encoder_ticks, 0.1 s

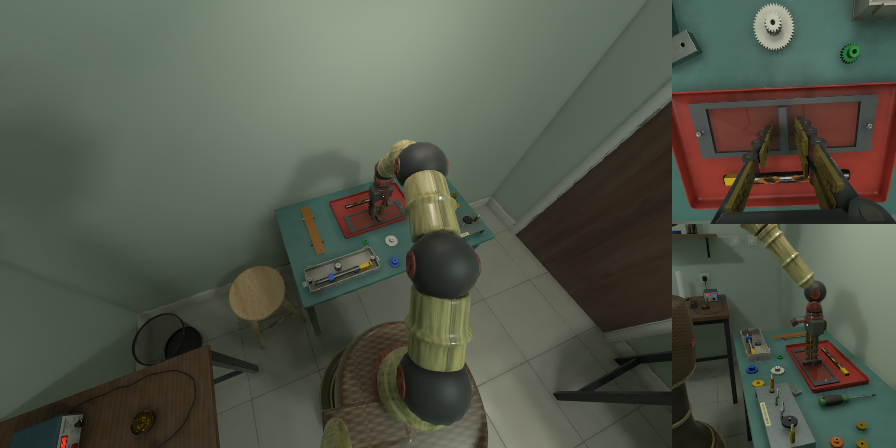R joints 9 48 29 63 0 40 -21, 716 -112 783, -1 0 -100, -21 98 0, 35. Torso joints 266. Base. Camera 51 180 1745, 54 -8 -83, -15 -99 0
2154,2594,2381,2765,2045,2500,1807,35,266,0,0,2048

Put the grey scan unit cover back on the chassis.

2154,2595,2380,2764,2045,2501,1804,8,266,0,0,2048
